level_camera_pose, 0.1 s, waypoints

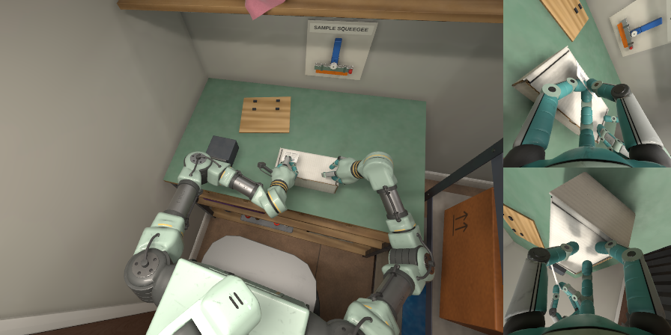R 170 919 392, -42 85 33, -32 20 -93, 30, tips 0 -23 146, 19 11 147, -20 12 146. L 12 872 432, 26 47 84, 14 -88 45, 0, tips 0 7 146, 6 -5 143, -6 -5 144. Base. Camera 1040, -14 89 43, 99 15 0
R543730348458585533468520407030t500500500i500500500m500500500 L503718358526547584514412545000t500500500i500500500m500500500 B500500500

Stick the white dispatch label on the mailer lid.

R543730348458585533468520407033i503501501 L517721356525547584514412545000t500489495i493505495m510506494
